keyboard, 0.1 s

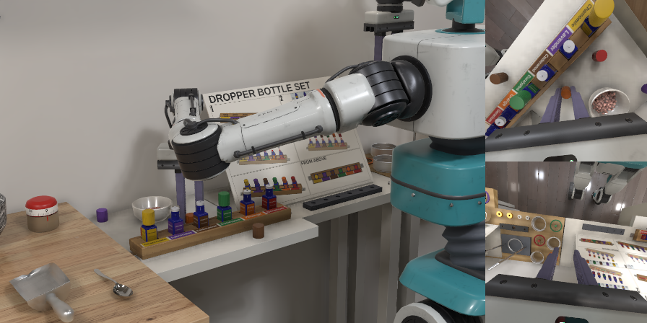R 363 292 1693, 0 100 0, -84 0 -55, 38. L -124 544 1378, 0 100 0, -100 0 6, 23. Base. Camera 554, -1 29 96, 100 2 0

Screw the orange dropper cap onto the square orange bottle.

L> r6 x23
